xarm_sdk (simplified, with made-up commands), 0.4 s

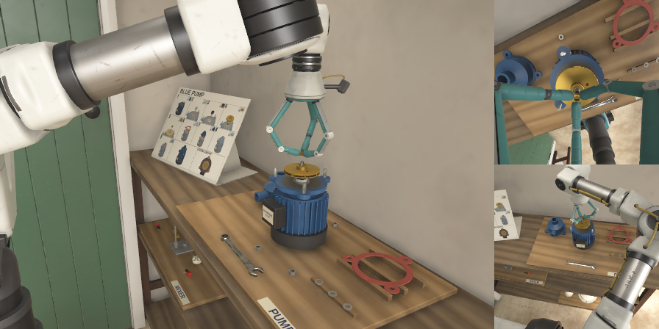R 629 -50 192, 0 0 -100, -77 -63 -1, 9, tips 0 -11 166, 10 6 167, -9 5 167. Camera 176 -742 460, 40 86 -31, 91 -42 1
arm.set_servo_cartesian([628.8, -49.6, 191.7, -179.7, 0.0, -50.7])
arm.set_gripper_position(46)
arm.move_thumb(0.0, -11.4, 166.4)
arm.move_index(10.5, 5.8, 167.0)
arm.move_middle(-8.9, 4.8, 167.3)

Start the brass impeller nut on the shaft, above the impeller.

arm.set_servo_cartesian([628.8, -50.2, 184.3, -180.1, -0.3, -50.8])
arm.set_gripper_position(0)
arm.move_thumb(0.0, -8.6, 164.4)
arm.move_index(6.3, 4.1, 164.1)
arm.move_middle(-4.3, 2.3, 164.3)
